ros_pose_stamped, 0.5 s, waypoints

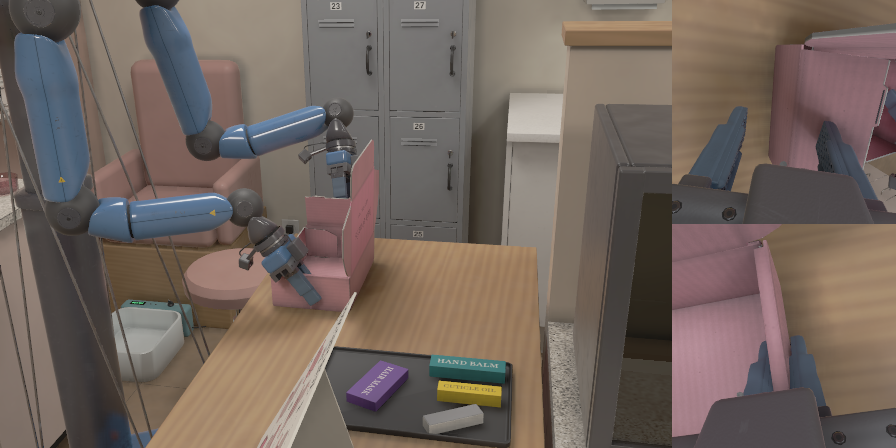R 493 -101 32, 60 -1 -80, -2 -100 0, 13. L 500 186 110, 17 -48 -86, -11 -88 47, 61. Base. Camera 857 -1396 730, -22 90 -38, 97 22 -3
right_pose: {position: {x: 0.4927, y: -0.1015, z: 0.0315}, orientation: {x: 0.949, y: -0.009, z: 0.315, w: 0.003}}
right_gripper: {position: 0.0131}
left_pose: {position: {x: 0.4995, y: 0.1861, z: 0.1102}, orientation: {x: 0.963, y: -0.033, z: 0.099, w: 0.248}}
left_gripper: {position: 0.0615}
base: {forward: 0.0000, left: 0.0000, turn_left: 0.000}

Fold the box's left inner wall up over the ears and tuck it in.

right_pose: {position: {x: 0.4913, y: -0.1027, z: 0.0203}, orientation: {x: 0.948, y: -0.009, z: 0.318, w: 0.003}}
right_gripper: {position: 0.0001}
left_pose: {position: {x: 0.5002, y: 0.1422, z: 0.0836}, orientation: {x: 0.956, y: -0.037, z: 0.098, w: 0.273}}
left_gripper: {position: 0.0325}
